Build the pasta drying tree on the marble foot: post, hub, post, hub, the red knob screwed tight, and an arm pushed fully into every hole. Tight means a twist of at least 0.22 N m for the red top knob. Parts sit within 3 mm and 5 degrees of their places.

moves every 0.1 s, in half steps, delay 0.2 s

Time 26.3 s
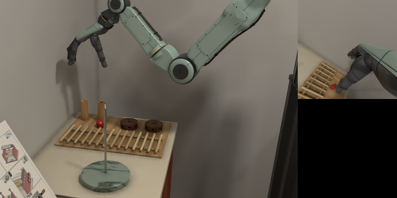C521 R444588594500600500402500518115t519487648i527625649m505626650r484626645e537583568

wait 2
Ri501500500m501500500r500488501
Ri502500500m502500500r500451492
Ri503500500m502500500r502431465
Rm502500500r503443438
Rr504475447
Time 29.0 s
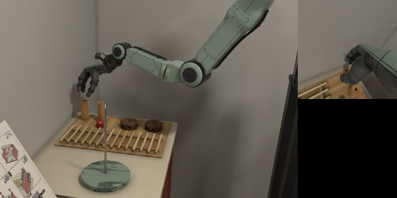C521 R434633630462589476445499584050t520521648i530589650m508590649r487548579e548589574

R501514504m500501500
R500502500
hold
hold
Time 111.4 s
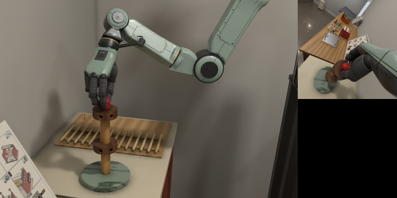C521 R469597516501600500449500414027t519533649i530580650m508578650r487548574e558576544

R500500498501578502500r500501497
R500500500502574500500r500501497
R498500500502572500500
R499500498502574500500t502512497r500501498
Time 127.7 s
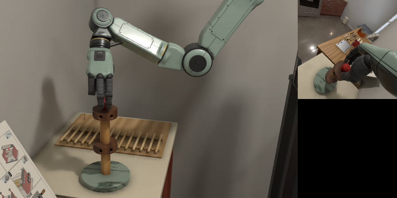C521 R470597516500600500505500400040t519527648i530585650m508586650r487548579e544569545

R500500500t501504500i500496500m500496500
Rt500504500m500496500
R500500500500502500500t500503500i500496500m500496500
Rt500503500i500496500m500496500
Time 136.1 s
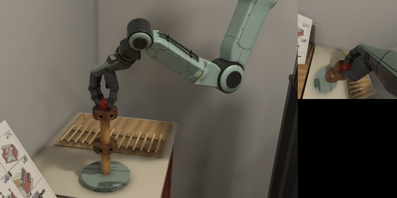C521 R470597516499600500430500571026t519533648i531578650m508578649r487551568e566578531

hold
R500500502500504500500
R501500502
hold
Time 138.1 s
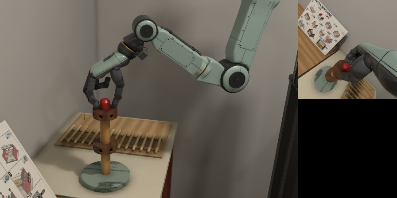C521 R470597516500600501403500477040t519526649i531586650m508585650r487548579e573580540

R498500500498424500500
R498498500498422500500
R498498500498420500500
R498498500500416500500
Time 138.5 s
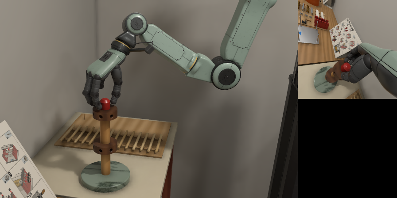C521 R470598516499600501431500428040t519526649i531586650m508585650r487548580e564578543

R500498502500412498500
R500496502499420498500
R498496500499434498500
R498498500498458500500
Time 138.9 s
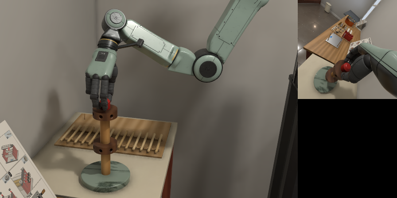C521 R470598516499600501480501402040t519526649i531586650m508585650r487548580e553574545

hold
R502498500500498498500
hold
Rt500501500m500499500
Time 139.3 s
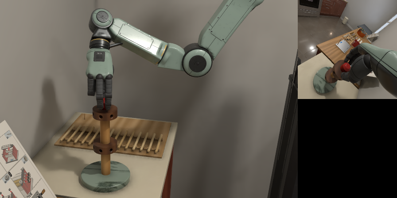C521 R470597516500600500505500400040t519526649i531586650m508585650r487548580e544569545

Rt500505500i500496500m500496500
Rm500495500
R500500500500502500500t500505500i500496500m500495500
Rt500504500i500496500m500495500
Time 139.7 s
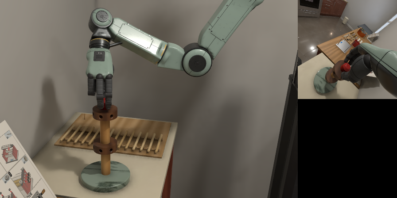C521 R469597516500600500505500400033t519530649i531582650m508582650r487548580e543569545

R502500500500502500500t500501500i500496500m500495500
Rt500499500i500496500m501500500
R500500500500504500500t501503499i500499500m500499499
R500500500500510500500t501509498i500499499m500496498r500500498
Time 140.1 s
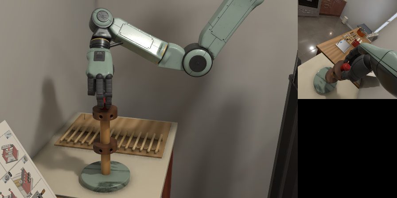C521 R470597516500600500504500400029t519531649i531579650m508579650r487548580e544569545

R502500500500528500500t501511498i499498499m500495498r500500496
R502500500500552500500i499497499
R502500499500572500500r500500496
R500500498502584500500t502510498i500495499m499494498r500500497
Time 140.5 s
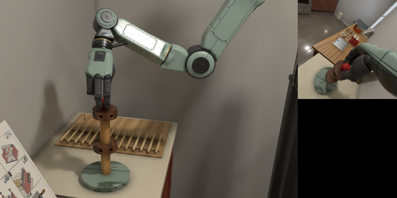C521 R470597516500600500482500402027t519533648i530579650m508579650r487548576e550572545

R500500498501586502500t502512497m499493498r500500497
R500502498500582502500r500501497
R500502498500580502500i499495499r500501497
R500500500500576500500r500501497
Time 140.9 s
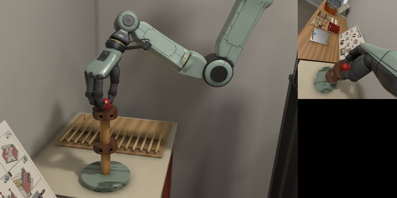C521 R470597516500600500427500431026t519533648i531578650m508578650r487549572e565578543

R500502500502574500500t502512497r500501497
R500502498502574500500
R500500498502574500500
R500502500502574500500r500502499
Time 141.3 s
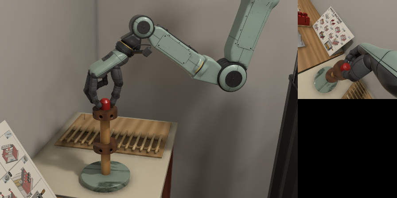C521 R470597516500600500402500482026t519533648i531579650m508578650r487550568e573580540

R500502500502574500500
R500500500502574500500
R500502500500578500500
R500500500500580500500
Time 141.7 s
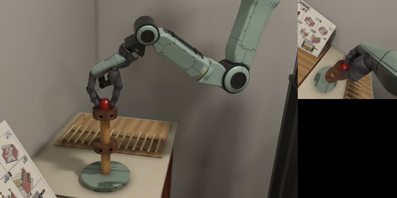C521 R470597516500600500407500537026t520533648i531579650m508578650r487552567e571579535

R500500500502578499500
R500500500502570499500
R500500500500552498500
R500500500500526498500
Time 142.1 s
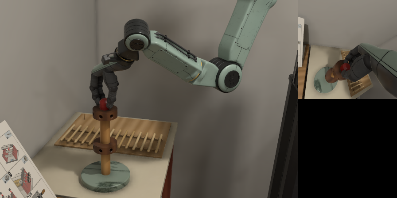C521 R470597516499600500443499582026t520533648i531579650m508578650r487552567e561576528

Rt500510498m500495499
Rt500508499i499496499m500496499
hold
Rt500505499i500498499m500498499
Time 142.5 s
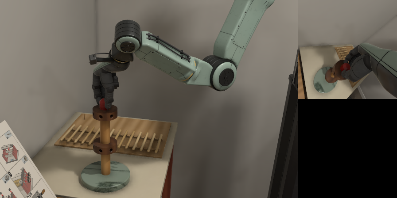C521 R470597516500600500453500588027t520533649i531579650m508578650r487552567e558574526

Rt500501500i500499500m500499500
R501500502500498500500t500500499i500501500m500501500
R500500502500496500500t500499500
R500500500500484500500i500501500m500501500
R500500500500460500500t500499500i500501500m500501500
R500500500500440500500t500496500i500504500m500504500
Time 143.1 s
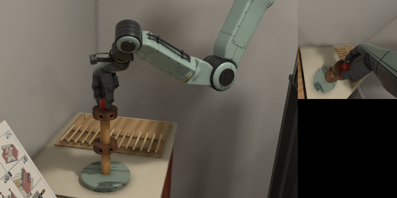C521 R470597516500600500450500587030t520531649i531580650m508579650r487552567e560575527

R501500502498426501500t500494500i500505500m500506500r500498505
R502500500498418501500t500497500r500499506
R500498500500420502500r500499506
R498498500500424502500r500499506
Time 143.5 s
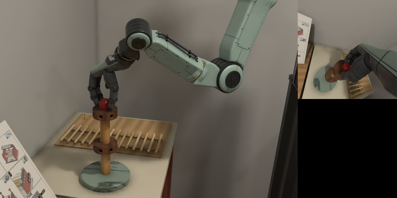C521 R470598516501600500421500561037t520528649i531584650m508583650r487551569e567578532

R500500500498426501500r500498505
R500500500498428501500r500498504
R500498500498428501500
R500498502498428501500
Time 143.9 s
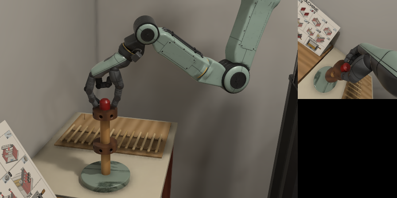C521 R470598516500600501400500500040t520527649i531586650m508586650r487549578e573580539

R498500501498426500500r500500501
R498500500498426500500
R498498500498424500500
R500498500500420500500
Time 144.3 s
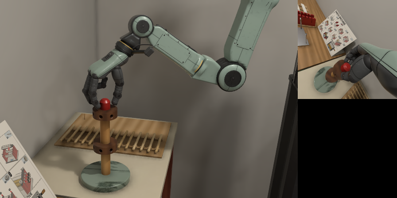C521 R470598516500600501415500447040t520527649i531586650m508586650r487548579e568579542

R500498502500416500500
R500498502498412500500
R498498500499418498500
R498498500499430498500
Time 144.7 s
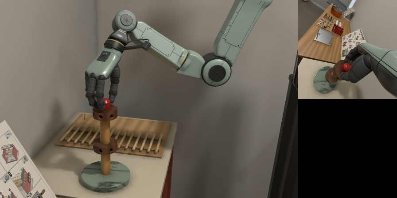C521 R470598516499600501461500408040t520527649i531586650m508586650r487548580e554574545

R500496500499452498500
R500496500
hold
R500498500500500500500
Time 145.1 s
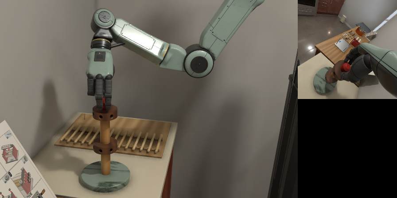C521 R470598516500600500505500400040t520527649i531586650m508586650r487548580e544569545

R500500500
Rt500501500m500499500
Rt500504500i500496500m500495500
Rt500505500i500495500m500494500
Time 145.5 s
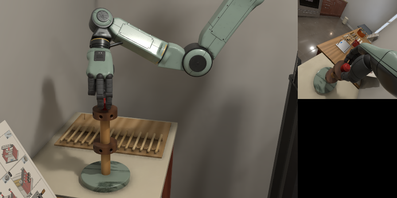C521 R470597516500600500505500400040t520527649i531586650m508586650r487548580e544569545

R500500500t500505500i500495500m500494499
R500500500500502500500t500504500i500495500m500494499
Rt500499500i500495500m500494500
R498502500500502500500i500495500m501500500
